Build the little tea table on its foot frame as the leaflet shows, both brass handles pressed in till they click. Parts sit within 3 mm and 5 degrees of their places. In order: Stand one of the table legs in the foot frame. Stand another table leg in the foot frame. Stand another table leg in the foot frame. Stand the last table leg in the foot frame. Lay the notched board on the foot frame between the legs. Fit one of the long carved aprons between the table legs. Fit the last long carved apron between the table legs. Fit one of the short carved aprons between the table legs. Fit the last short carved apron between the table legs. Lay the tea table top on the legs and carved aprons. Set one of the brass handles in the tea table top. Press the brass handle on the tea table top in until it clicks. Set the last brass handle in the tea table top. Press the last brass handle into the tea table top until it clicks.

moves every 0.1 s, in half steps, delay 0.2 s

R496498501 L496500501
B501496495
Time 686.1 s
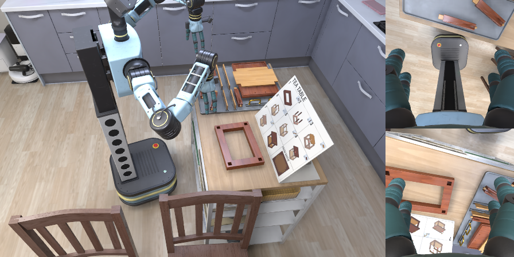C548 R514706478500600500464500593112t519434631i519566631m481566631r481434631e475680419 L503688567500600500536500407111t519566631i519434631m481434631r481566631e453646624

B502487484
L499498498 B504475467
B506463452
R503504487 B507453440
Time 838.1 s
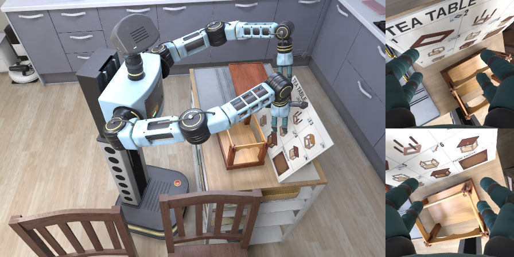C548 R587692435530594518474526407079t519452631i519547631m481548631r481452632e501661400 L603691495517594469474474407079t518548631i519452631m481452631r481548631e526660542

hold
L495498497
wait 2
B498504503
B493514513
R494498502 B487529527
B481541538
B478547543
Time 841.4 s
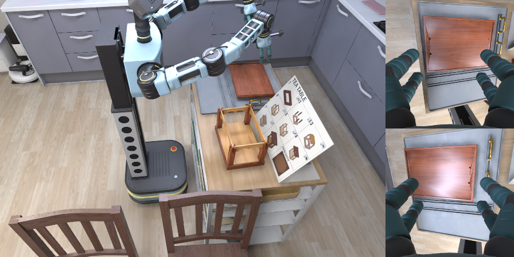C548 R589692551522594527508526404079t519452631i519547631m481548631r481452632e520661488 L584691613526594476507474404079t518548631i519452631m481452631r481548631e495660631

R497514497 L498512499
R497532497 L497530497
R497566497 L499566496
R497598497 L499600496
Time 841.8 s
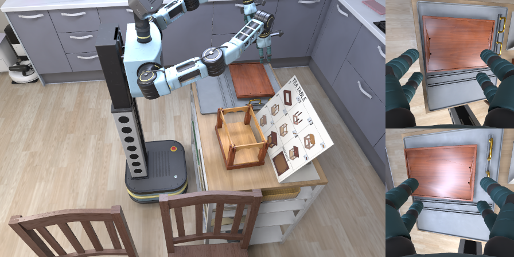C548 R589692551522594527508526404079t519452631i519547631m481548631r481452632e520661488 L584692613527593476507474404079t518548631i519452631m481452631r481548631e495660631

R498632499 L499632498
R499654498 L500654500
R498664499 L499662498
R497662497 L499662498
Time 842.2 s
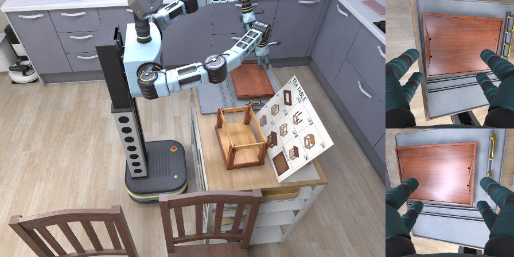C548 R589707551522594527508526404079t519452631i519547631m481548631r481452632e523668483 L584706613526594477507474404079t518548631i519452631m481452631r481548631e494666634

R497644497 L499644496
R497620497 L498620499
R497586497 L498584499
R496554499 L498552499
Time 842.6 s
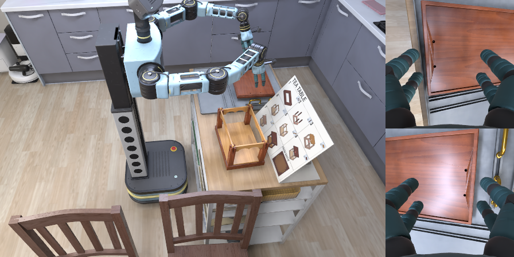C548 R589734551522594527508526404079t519452631i519547631m481548631r481452632e524681481 L585733613526594476507474404079t518548631i519452631m481452631r481548631e494677636

L497524497
R497508497
hold
L498498499
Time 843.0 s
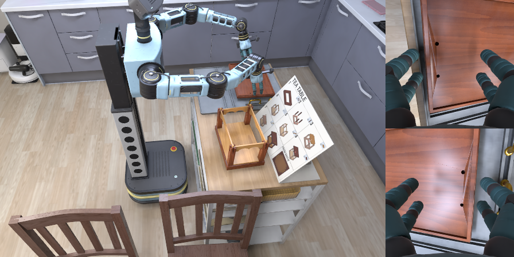C548 R589746552522594527508526404079t519452631i519547631m481548631r481452632e523686482 L585745613526594476507474404079t518548631i519452631m481452631r481548631e494682635

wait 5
R498498499
hold
hold
hold
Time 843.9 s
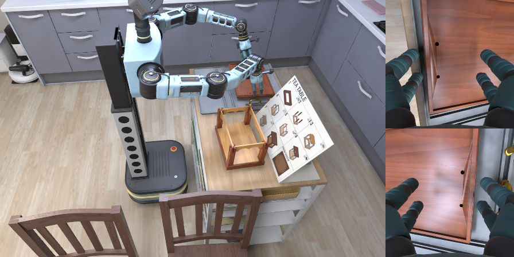C548 R589746551522594527508526404079t519452631i519547631m481548631r481452632e523686482 L585745613527594476507474404079t518548631i519452631m481452631r481548631e494682635

R497504497 L497504497
R495510497 L495512497
R495520495 L495524497
R495526495 L496530499
R495530495500502500500 L498532499
